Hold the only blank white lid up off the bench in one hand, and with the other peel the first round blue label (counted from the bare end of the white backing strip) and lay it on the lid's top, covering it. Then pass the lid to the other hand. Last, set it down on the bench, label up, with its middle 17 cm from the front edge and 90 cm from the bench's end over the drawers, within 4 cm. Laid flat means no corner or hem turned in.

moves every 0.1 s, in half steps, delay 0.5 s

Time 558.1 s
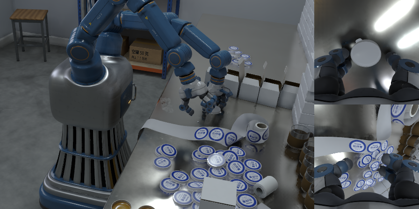C529 R548663542542588479579453461053t500462610i515537611m485537611e471568583 L572691600499600499424499435074t500551617i515455617m484454617e515617649

L497526505t500495497i500506498
Lt500495500i500505501m500502500
Lt500491500i500509501m500505499
Lt500487498i500512499m500508498
Lt500487498i500513499
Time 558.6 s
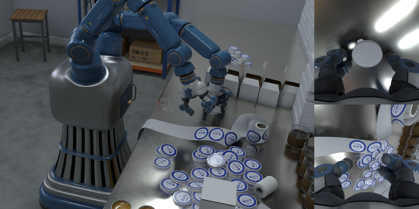C529 R548663542542588479579453461053t500462610i515537611m485537611e471568583 L572692601500600499424499435072t500549615i515452616m485458615e515617649

hold
Lt500494498i500506499m500503498
L498518504t500499500i500502500m500499499
L498516504t500502500i500500501m500498499
L498514504m500497500
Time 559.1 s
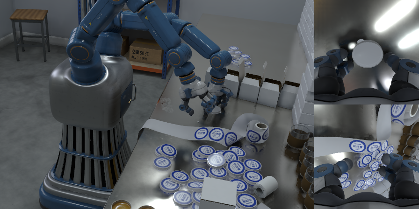C529 R548663542542588479579453461053t500462610i515537611m485537611e471568583 L572692601500600498424499434063t500544614i515455615m485462614e516617650

Li500499501
L496512503
hold
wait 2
Lt500497499i499502500m500502499
Lt500493499i499505500m500505499
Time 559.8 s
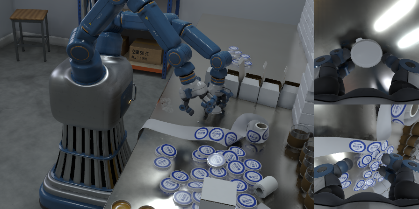C529 R548663542542588479579453461053t500462610i515537611m485537611e471568583 L572692601499600498424498434057t500541612i515461613m484463612e516618650

L497514501t500491498i499506499m500507498
hold
Lt500491497i499508498m500505498
L498512504m501504498
Li499509498
hold
L499512502
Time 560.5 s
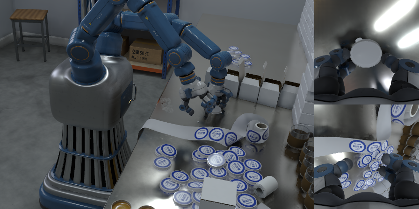C529 R548663542542588479579453461053t500462610i515537611m485537611e471568583 L572692601499600498424498435054t500540612i515460613m484466611e516618650

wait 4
L500500500
L499496502
L497488501t500491496i498510497m502505497
L497480501
L500472500i500507497m500504498
L500466500t500494497
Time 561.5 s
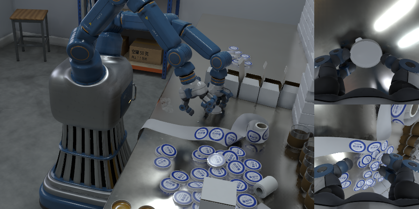C529 R548663542542588479579453461053t500462610i515537611m485537611e471568583 L572693601498600499424498435053t500539611i516461612m484466610e516618650

L499476502t500493497
Lt500493496i499507497m501503499
hold
hold
R508512497508500515500 L492492494495488502500
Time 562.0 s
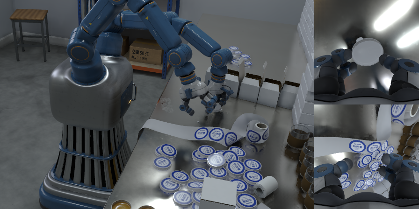C529 R548664542542588479579453461053t500462610i515537611m485537611e471568583 L572688601498600499424498435046t500536609i516465611m484470608e515614650

R514526494515500528500 L486486488489476503500
R520532492516500533500 L484484487487470504500
R518532491516500533500 L483484489487470504500t500492496m502503499
R518530491516500533500 L481484488487472504500
R518532491517500532500 L482486486487472504500
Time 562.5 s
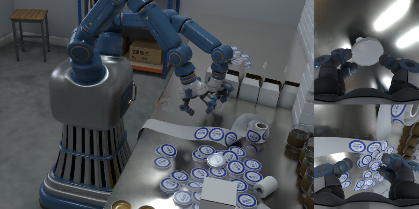C529 R548664542542588479579453461053t500462610i515537611m485537611e471568583 L572686601498600499424498435045t500536609i516465610m484471608e515614650

R517532493515500528500 L484484487487470504500
R512534495511500522500 L483484489487470504500
R505536498505500512500 L483484489487472504500
R503538499502500505500 L483484489487472504500
R500538500 L484484487487470504500
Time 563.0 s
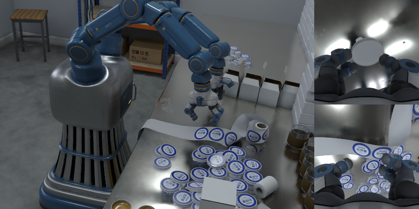C529 R553672539511599495589488457053t500462610i515537611m485537611e490588579 L567682598496599485446486417045t500536608i516465610m484471608e514603654

R500538500 L484484487487470504500
R500538500 L481484488487472502500i497507498
R500534500 L483484489487472502500
R499528502 L484484487487472504500
R499520502 L482486486487470504500
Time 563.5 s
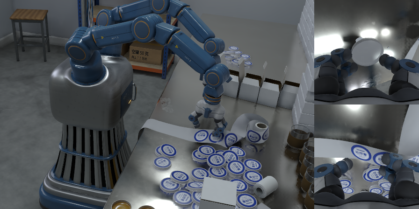C529 R556681538496600502590504456053t500462610i515537611m485537611e496601576 L563678595498596473469474409045t500536608i516465610m484471608e512595657

R498516499 L481486488487470504500
R498514499 L481484488487472504500
R497514501 L484484487487472504500
L486486488487474502500
R497512501m500501501 L490492493493484501500
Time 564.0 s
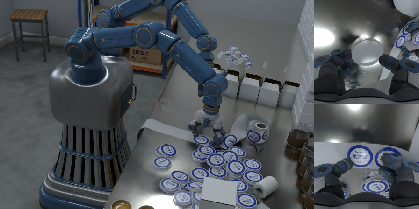C529 R556691539496600502590504456053t500462610i515537611m485537611e498606575 L559674591504592462496462408045t500536608i516465610m484471608e508588660

Ri500501501 L497498496497494501500m503504499
hold
Ri499502502
Rm500502502
hold
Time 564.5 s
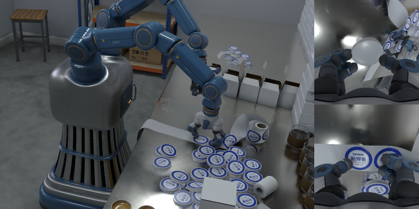C529 R556693538497600501590503456052t500461609i515536610m485536610e498607575 L554670588513587453521451416045t500536608i516465610m484471608e503581661

R497514501t500506498i500494499m500494499
R497518501t500512499i500489499m500489499
R497518501502500501500t500512499i500489499m500489499
Rt500512500i500488500m500489500
Rt500505499i500496499m500496499
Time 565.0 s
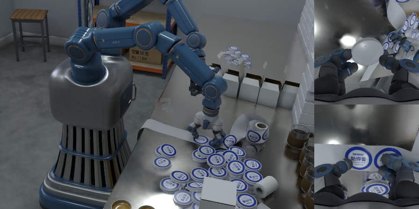C529 R556693538498600501590503456052t500461609i515536610m485536611e498607575 L554670588514587452524450417045t500536608i516465610m484471609e502580661

Rt500512493i500489494m500489494
Rt500502501i500497500m500497500
Rt500502499i500497499m500497499 Li496507498m504504498
Rt500508496i500493497m500493497
Rt500499503i500500502m500500502
